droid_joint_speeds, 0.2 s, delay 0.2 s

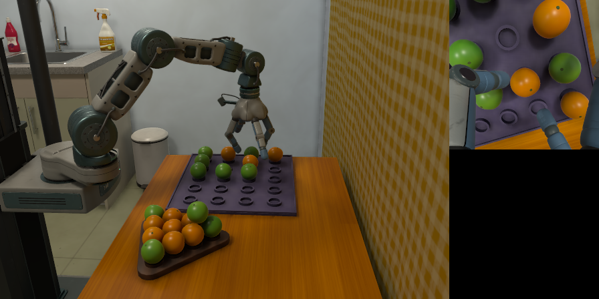R joints 35 -66 35 75 0 69 9, 591 141 92, 0 0 -100, 93 38 0, 58, tips 0 -39 157, 124 0 138, 0 39 158, -124 0 138. Torso joints 465. Base. Camera 650 -1096 580, -10 92 -37, 99 10 -3

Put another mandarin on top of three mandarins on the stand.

[0.01, -0.01, 0.04, 0.02, 0.00, -0.06, 0.00, 0.64, 0.000, 0.000, 0.000, 0.000, 0.000, 0.000, 0.000, 0.000, 0.000, 0.000, 0.000, 0.000, -0.001, 0.000, 0.000, 0.00]
